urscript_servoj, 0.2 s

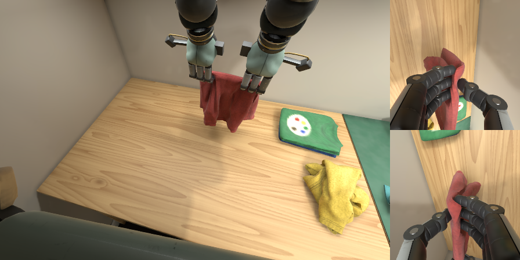R joints 136 21 -115 106 -69 19 4, 562 -84 297, 35 -1 -94, -92 18 -34, 5, tips 0 -11 144, 23 9 145, 0 12 147, -23 10 146. L joints 129 22 -109 103 -70 11 -20, 592 59 298, 41 -7 -91, 89 -18 42, 6, tips 0 12 144, 23 -8 146, 0 -12 147, -23 -10 146. Torso joints 661. Base. Head 10 52. Camera 129 13 601, 60 11 -79, 17 -99 0
servoj([2.3760, 0.3599, -2.0112, 1.8537, -1.1983, 0.3256, 0.0740]) # right
rq_move(244) # right
set_thumb([0.000, -0.011, 0.144]) # right
set_index([0.023, 0.009, 0.145]) # right
set_middle([0.000, 0.012, 0.147]) # right
set_ring([-0.023, 0.010, 0.146]) # right
servoj([2.2584, 0.3773, -1.8986, 1.7898, -1.2255, 0.1983, -0.3420]) # left
rq_move(243) # left
set_thumb([0.000, 0.012, 0.144]) # left
set_index([0.023, -0.008, 0.146]) # left
set_middle([0.000, -0.012, 0.147]) # left
set_ring([-0.023, -0.010, 0.146]) # left
set_torso([0.661])
set_base([0.000, 0.000, 0.0000])
set_head([0.1729, 0.9063])

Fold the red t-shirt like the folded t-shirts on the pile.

servoj([2.3764, 0.3624, -2.0123, 1.8556, -1.2001, 0.3249, 0.0735]) # right
rq_move(255) # right
set_thumb([0.000, -0.006, 0.141]) # right
set_index([0.023, 0.007, 0.145]) # right
set_middle([0.000, 0.006, 0.145]) # right
set_ring([-0.023, 0.007, 0.145]) # right
servoj([2.2587, 0.3790, -1.8993, 1.7898, -1.2272, 0.1977, -0.3423]) # left
rq_move(255) # left
set_thumb([0.000, 0.007, 0.142]) # left
set_index([0.023, -0.007, 0.145]) # left
set_middle([0.000, -0.006, 0.145]) # left
set_ring([-0.023, -0.007, 0.145]) # left
set_base([0.000, 0.000, -0.0001])
